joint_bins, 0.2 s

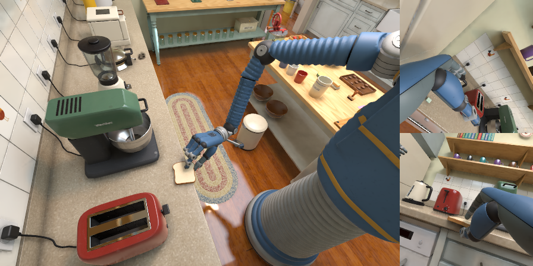R joints 59 56 57 84 -83 64 -1, 699 -372 13, 72 43 -54, 60 1 80, 20, tips 27 42 198, 28 107 200, 11 70 120, -18 64 107. L joints 126 62 35 120 -13 21 31, 738 230 410, 40 -89 -20, -85 -45 29, 154, tips 26 17 196, 37 -167 199, 7 -168 200, -22 -169 194. Torso joints 466. Camera 850 16 836, -25 -55 -80, -94 33 7

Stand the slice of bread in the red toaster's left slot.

126 126 128 123 126 133 132 32 128 128 128 128 127 128 128 128 128 128 128 128 128 128 128 128 128 128 128 255 128 128 128 128 128 128 128 128 128 128 128 128 128
